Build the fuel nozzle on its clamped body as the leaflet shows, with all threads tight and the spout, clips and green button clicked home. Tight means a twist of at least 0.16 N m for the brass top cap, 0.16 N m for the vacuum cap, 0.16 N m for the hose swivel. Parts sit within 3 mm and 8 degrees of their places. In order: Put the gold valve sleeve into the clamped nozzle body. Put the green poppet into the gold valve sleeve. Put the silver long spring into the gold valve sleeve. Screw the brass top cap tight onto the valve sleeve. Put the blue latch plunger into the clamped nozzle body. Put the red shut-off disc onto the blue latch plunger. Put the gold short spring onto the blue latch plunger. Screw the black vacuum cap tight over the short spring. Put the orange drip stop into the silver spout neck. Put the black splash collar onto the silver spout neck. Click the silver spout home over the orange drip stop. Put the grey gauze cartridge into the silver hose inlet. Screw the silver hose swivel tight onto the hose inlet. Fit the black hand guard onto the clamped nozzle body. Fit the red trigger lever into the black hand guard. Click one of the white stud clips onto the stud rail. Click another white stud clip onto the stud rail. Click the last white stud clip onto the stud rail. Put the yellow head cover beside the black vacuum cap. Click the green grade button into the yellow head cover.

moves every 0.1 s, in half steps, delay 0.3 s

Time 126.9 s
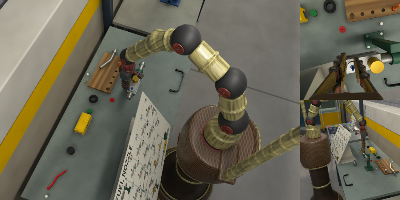C563 R495835443500600501548499588022e548683405

R456620499502524503500
R468606497502516503500
R476586496501510502500
R490556497
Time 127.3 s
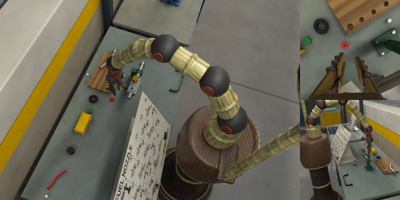C563 R478860445501600500576500565027e531710411

R499528498
R502508499
hold
hold
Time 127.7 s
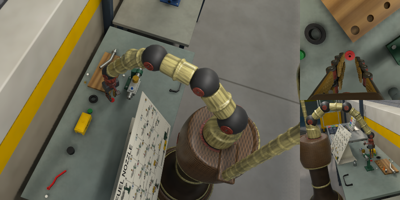C563 R474876445501600500580499560027e527721412

hold
R502504499
R503510498
R503520498500502503500
